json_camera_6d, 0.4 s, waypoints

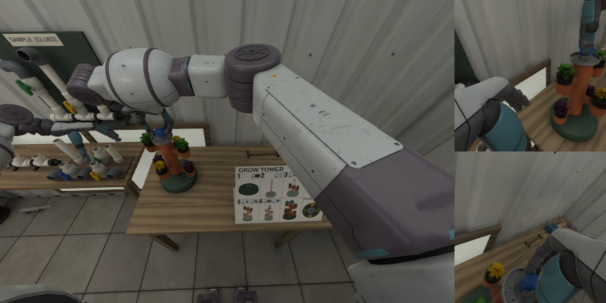R -287 -91 636, 0 66 75, 90 -33 29, 29, tips 21 33 153, 30 82 154, 5 82 154. L -560 -15 682, 38 75 55, -47 67 -58, 119, tips 22 14 152, 30 -130 154, 6 -130 154. Base. Camera 786, 0 -66 -75
{"right": {"position": [-0.287, -0.091, 0.636], "rotation": [-0.441, -0.678, 0.588, 0.898, -0.329, 0.293], "gripper": 0.029, "thumb": [0.021, 0.033, 0.153], "index": [0.030, 0.082, 0.154], "middle": [0.005, 0.082, 0.154]}, "left": {"position": [-0.560, -0.015, 0.682], "rotation": [0.797, 0.035, -0.603, -0.469, 0.666, -0.581], "gripper": 0.119, "thumb": [0.022, 0.014, 0.152], "index": [0.030, -0.130, 0.154], "middle": [0.006, -0.130, 0.154]}, "base": [0.000, 0.000, 0.000]}

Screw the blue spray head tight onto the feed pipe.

{"right": {"position": [-0.285, -0.092, 0.635], "rotation": [-0.278, -0.723, 0.632, 0.961, -0.212, 0.180], "gripper": 0.014, "thumb": [0.024, 0.054, 0.146], "index": [0.029, 0.070, 0.151], "middle": [0.006, 0.076, 0.152]}, "left": {"position": [-0.559, -0.015, 0.681], "rotation": [0.797, 0.035, -0.603, -0.469, 0.666, -0.580], "gripper": 0.119, "thumb": [0.022, 0.014, 0.152], "index": [0.030, -0.130, 0.154], "middle": [0.006, -0.130, 0.154]}, "base": [0.000, 0.000, 0.000]}
